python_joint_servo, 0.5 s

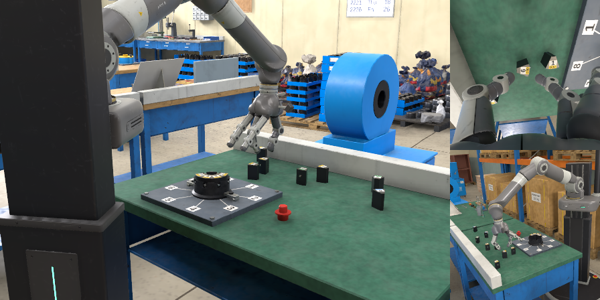R joints 25 57 -15 76 -1 63 157, 588 -355 92, -7 5 -100, -79 61 9, 41, tips 0 -33 176, 30 125 157, 0 31 178, -30 125 157. Torso joints 836. Base. Camera -995 -504 512, 95 17 -26, 17 -99 -1
arm.servo_j([0.429, 1.003, -0.266, 1.323, -0.017, 1.107, 2.737])
arm.gripper.move(0.041)
arm.move_thumb(0.000, -0.033, 0.176)
arm.move_index(0.030, 0.125, 0.157)
arm.move_middle(0.000, 0.031, 0.178)
arm.move_ring(-0.030, 0.125, 0.157)
torso.move(0.836)
base.move(0.000, 0.000, 0.000)

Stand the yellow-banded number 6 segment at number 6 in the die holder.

arm.servo_j([0.433, 1.010, -0.262, 1.331, -0.006, 1.079, 2.735])
arm.move_thumb(0.000, -0.034, 0.175)
arm.move_ring(-0.030, 0.124, 0.158)
